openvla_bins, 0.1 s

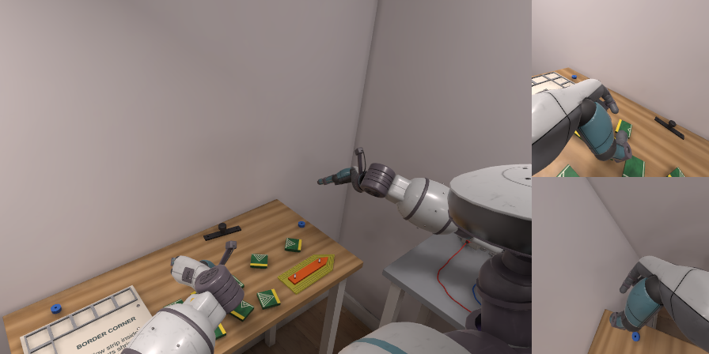R 220 10 1364, -80 17 58, 56 -14 81, 30, tips 22 23 153, 22 93 154, 9 54 93. L -177 252 1064, 14 19 97, 98 13 -17, 26, tips 24 -26 133, 25 -91 135, 8 -54 93. Base. Camera 911, 3 -85 -52

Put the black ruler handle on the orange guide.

110 142 129 129 129 122 65 128 128 128 128 128 128 128 128 128 128 128 128 128 128 128 56 128 128 128 128 128 128 128 128 128 128 128 128
